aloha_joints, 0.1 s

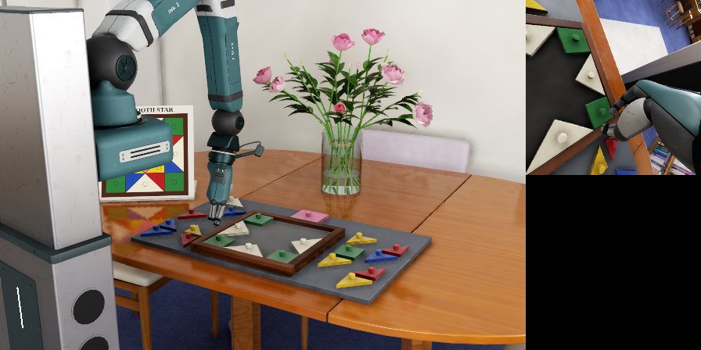R joints -8 52 122 25 150, 382 50 788, 19 33 -93, -79 -51 -34, 11, tips 15 28 124, 15 66 125, 6 44 74. Torso joints 703. Base. Camera -628 -1034 1338, 70 65 -29, 68 -73 -1
[-0.144, 0.911, 2.123, 0.437, 2.625, 0.12, 0.015, 0.028, 0.124, 0.015, 0.066, 0.125, 0.006, 0.044, 0.074, 0.703, 0.000, 0.000, 0.000]

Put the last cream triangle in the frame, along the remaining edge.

[-0.171, 0.901, 2.101, 0.348, 2.315, 0.12, 0.015, 0.028, 0.124, 0.015, 0.066, 0.125, 0.006, 0.043, 0.074, 0.703, 0.000, 0.000, 0.000]
